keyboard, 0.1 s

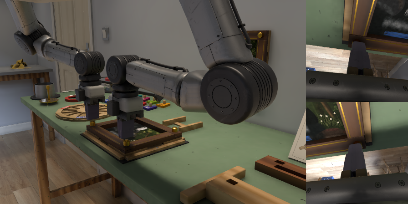R -74 254 702, -1 100 -1, 60 0 -80, 0. L -202 254 872, 0 100 0, 60 0 -80, 0. Base. Camera 325, 0 23 97, 100 0 0

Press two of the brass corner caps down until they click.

R> f3 L> f3
